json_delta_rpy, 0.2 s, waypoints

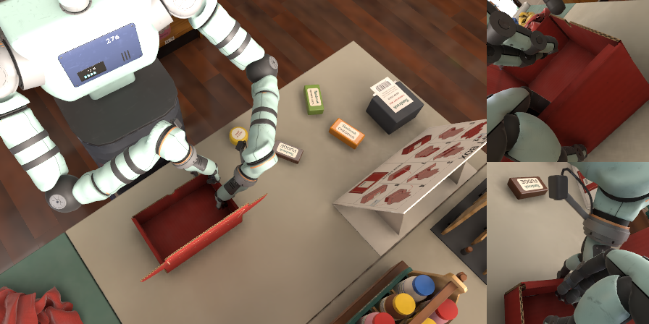R 396 77 114, -12 -11 -99, 71 68 -16, 26, tips 13 20 104, 18 59 106, 3 59 106. L 460 109 26, 0 -1 -100, -8 100 -1, 5, tips 13 -30 103, 17 -48 104, 3 -49 104. Base. Camera 830 -90 1123, -36 25 -90, 55 83 1

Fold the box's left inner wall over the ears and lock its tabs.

{"right": {"position": {"x": -7.0, "y": 14.2, "z": -5.6}, "rotation": {"roll": -0.4, "pitch": 0.4, "yaw": -5.0}, "thumb": {"thumb_x": 0.1, "thumb_y": -0.3, "thumb_z": 0.0}, "index": {"index_x": 0.0, "index_y": -0.1, "index_z": -0.8}, "middle": {"middle_x": 0.0, "middle_y": -0.1, "middle_z": 0.0}}, "left": {"position": {"x": -0.4, "y": 0.9, "z": -2.3}, "rotation": {"roll": -0.1, "pitch": 0.1, "yaw": 0.1}, "grip": 0.00, "thumb": {"thumb_x": 1.9, "thumb_y": -7.1, "thumb_z": -2.1}, "index": {"index_x": -0.5, "index_y": 5.0, "index_z": -1.5}, "middle": {"middle_x": 0.3, "middle_y": 4.2, "middle_z": -1.5}}, "base": {"forward": 0.0, "left": 0.1, "turn_left": 0.0}}
